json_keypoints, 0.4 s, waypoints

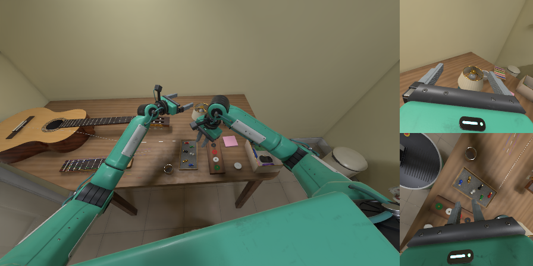R 525 -116 159, 5 30 -95, 83 52 21, 26. L 762 -74 237, 57 -79 -21, -82 -58 -4, 110. Camera 133 -19 672, 65 -15 -74, -23 -97 0
{"right": {"points": [519.0, -151.7, 273.3, 505.8, -127.7, 154.2, 544.3, -103.7, 163.8]}, "left": {"points": [693.5, 21.0, 263.1, 708.8, -111.7, 235.1, 815.0, -36.8, 239.7]}}

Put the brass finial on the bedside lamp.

{"right": {"points": [548.8, -97.9, 173.8, 519.1, -52.8, 64.2, 564.9, -45.8, 64.5]}, "left": {"points": [709.8, -55.2, 212.4, 720.8, -188.6, 185.9, 828.8, -116.4, 185.6]}}
